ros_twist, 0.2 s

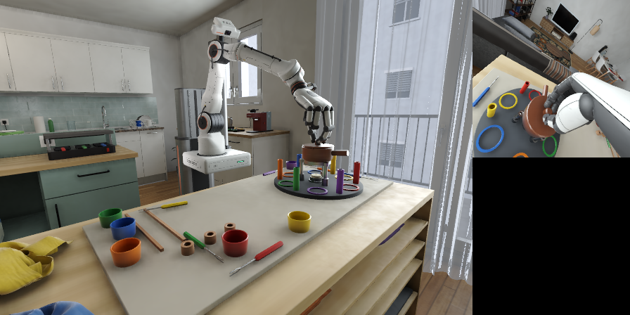R 659 134 195, 0 -1 -100, 99 -11 0, 12, tips 22 51 176, 33 86 178, 9 84 178, -14 61 79, -31 60 72. Base. Camera 1232 -634 315, -81 55 -20, 57 82 -3

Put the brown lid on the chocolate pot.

twist: {linear: {x: 0.002, y: 0.000, z: -0.004}, angular: {x: 0.00, y: 0.00, z: 0.00}}
gripper: {position: 0.000}
thumb: {thumb_x: 0.000, thumb_y: 0.000, thumb_z: 0.000}
index: {index_x: 0.000, index_y: 0.000, index_z: 0.000}
middle: {middle_x: 0.000, middle_y: 0.000, middle_z: 0.000}
ring: {ring_x: 0.000, ring_y: 0.000, ring_z: 0.000}
little: {little_x: 0.000, little_y: 0.000, little_z: 0.000}
cmd_vel: {linear: {x: 0.000, y: 0.000}, angular: {z: 0.00}}
